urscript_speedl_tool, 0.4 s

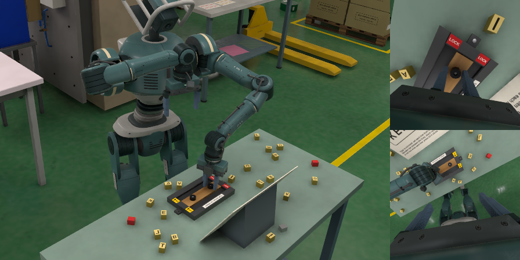R -4 794 1441, 0 100 0, -86 0 -51, 110. L 122 1126 1437, -1 100 0, 90 1 -44, 32. Base. Camera 1163, 3 52 85, 100 -6 0

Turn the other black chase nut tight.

speedl(in_tool([0.000, 0.000, 0.000, 0.00, 0.00, 0.00]), a=5) # right
rq_move(0) # right
speedl(in_tool([0.000, 0.001, -0.005, 0.00, 0.00, -2.02]), a=5) # left
rq_move(180) # left
set_base([0.000, 0.000, 0.000])
